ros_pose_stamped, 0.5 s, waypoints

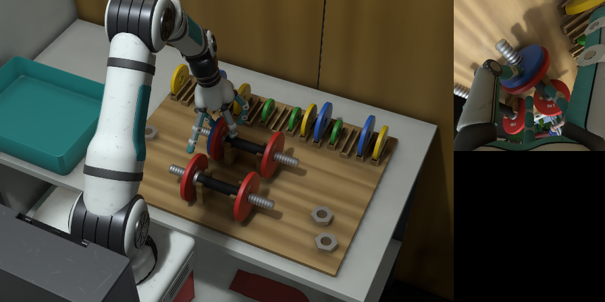R 607 63 133, 6 -20 -98, 0 -98 20, 60, tips 0 -35 146, 113 -37 129, 23 31 146, -23 32 146, -113 -37 129. Base. Camera -482 -537 1354, 60 33 -73, 45 -89 -3
pose: {position: {x: 0.6071, y: 0.0626, z: 0.1326}, orientation: {x: 0.994, y: 0.001, z: 0.029, w: 0.101}}
gripper: {position: 0.0599}
thumb: {thumb_x: 0.0000, thumb_y: -0.0353, thumb_z: 0.1460}
index: {index_x: 0.1128, index_y: -0.0367, index_z: 0.1291}
middle: {middle_x: 0.0229, middle_y: 0.0315, middle_z: 0.1465}
ring: {ring_x: -0.0233, ring_y: 0.0321, ring_z: 0.1465}
little: {little_x: -0.1127, little_y: -0.0365, little_z: 0.1294}
base: {forward: 0.0000, left: 0.0000, turn_left: 0.000}

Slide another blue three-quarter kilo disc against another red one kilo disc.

pose: {position: {x: 0.6528, y: 0.0947, z: 0.1608}, orientation: {x: 0.994, y: 0.001, z: 0.031, w: 0.101}}
gripper: {position: 0.0464}
thumb: {thumb_x: 0.0000, thumb_y: -0.0362, thumb_z: 0.1467}
index: {index_x: 0.1126, index_y: -0.0364, index_z: 0.1301}
middle: {middle_x: 0.0159, middle_y: 0.0213, middle_z: 0.1465}
ring: {ring_x: -0.0164, ring_y: 0.0229, ring_z: 0.1465}
little: {little_x: -0.1120, little_y: -0.0361, little_z: 0.1301}
base: {forward: 0.0000, left: 0.0004, turn_left: 0.000}
